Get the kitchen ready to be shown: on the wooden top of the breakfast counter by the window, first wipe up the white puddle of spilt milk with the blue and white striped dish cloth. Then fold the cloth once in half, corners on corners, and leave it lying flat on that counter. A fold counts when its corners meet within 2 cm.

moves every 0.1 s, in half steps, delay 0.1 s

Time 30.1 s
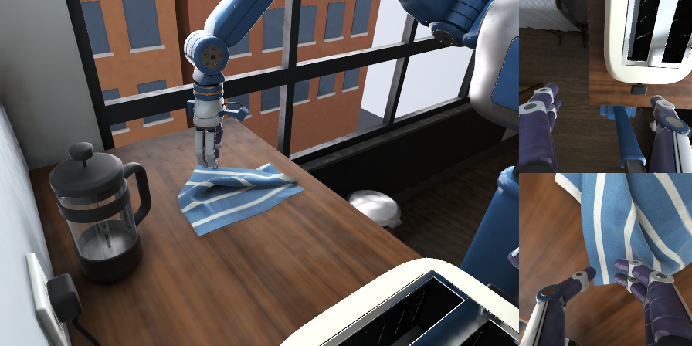C534 R475611424500600499483499402025t500478646i512521646m488520646e538499454 L574563293500600500444500583126t500575645i512426647m488426647e638467336

R476528516
R491530511502498501500
R501520509
R505510509
R503508508500500500500
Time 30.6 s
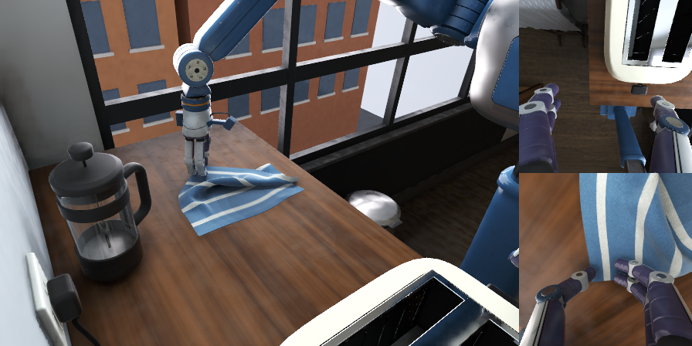C534 R469617426500600499488499401025t500478645i512521646m488520646e534508450 L574563293500600500444500583126t500575645i512426647m488426647e638467336

R503506508i500500501m500501501
hold
hold
Rm500502501
hold
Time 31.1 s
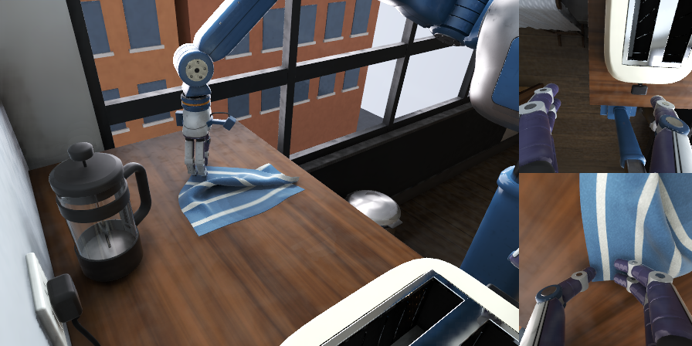C534 R469617426500600499488499401024t500478645i512520646m488519646e534508450 L574563293500600500444500583126t500575645i512426647m488426647e638467336

Rt500505500i500495500m500496500
R505506509
R505504509m500496500
Rt500504500i500495500m500496500
Rt500504500i500496500m500496500
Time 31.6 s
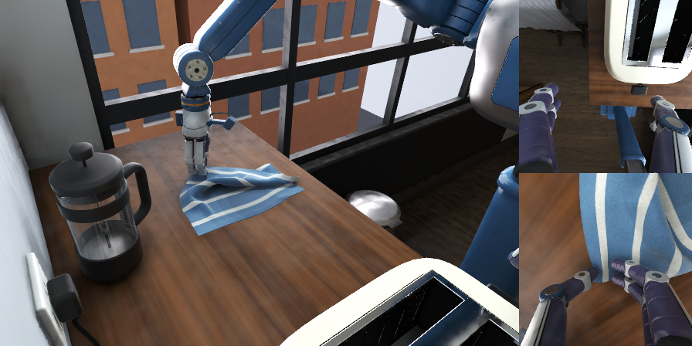C534 R469617426500600499488499401016t500482645i512516646m488516646e534508450 L574563293500600500444500583126t500575645i512426647m488426647e638467336

Rt500504500i500496500
Rt500504500i500496500m500496500
R505502509t500504500i500496500
Rt500504500i500496500m500496500
R505504509t500504500i500496500
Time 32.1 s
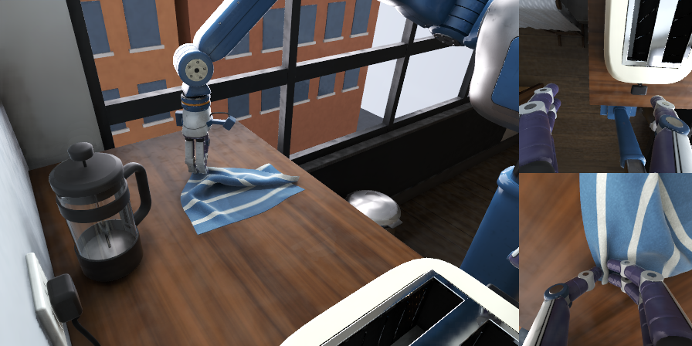C534 R469617426500600499488499401005t500488645i512510646m488511646e534508450 L574563293500600500444500583126t500575645i512426647m488426647e638467336

Rt500504501i500496501m500497501
Rt500504501i500496501m500497501
Rt500504500i500496500m500496500
Rt500505500i500494500m500495500
R506504511t500506500m500495500
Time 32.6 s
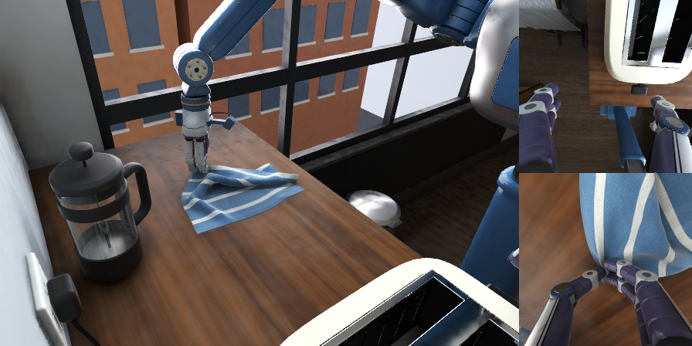C534 R469616426500600498488498401000t500492646i512506647m488507647e534508450 L574563293500600500444500583126t500575645i512426647m488426647e638467336

Rt500501500i500499500m500494500
Rt500504498i500496498m500497498
Rt500508496i500493497m500494497
R507504509t500512495i500490496m500492496
Rt500513495i500489496m500491497
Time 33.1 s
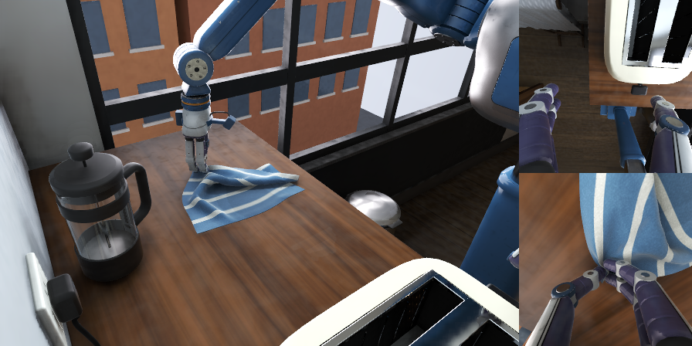C534 R469616426500600498488498401000t500493646i512505647m488506647e534507451 L574563293500600500444500583126t500575645i512426647m488426647e638467336

hold
hold
Rm500491496
hold
hold
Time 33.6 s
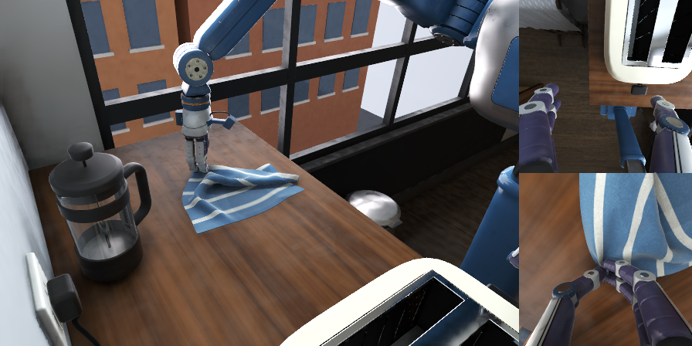C534 R469616426500600498488498401000t500493647i512505648m488505647e534507451 L574563293500600500444500583126t500575645i512426647m488426647e638467336

R508492497
R509480482
R511474472
R513474469
R513478469
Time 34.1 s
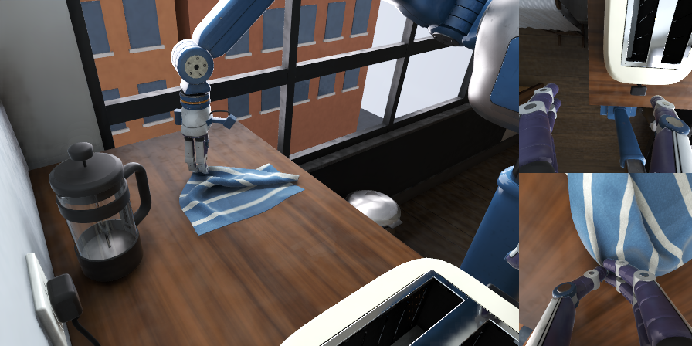C534 R470613420500600499488499401000t500493647i512505648m488505647e535505448 L573563293501600500444500583126t500575645i512426647m488426647e638467336

R514484467
R512490466
R511494463
R511496463
R512496466
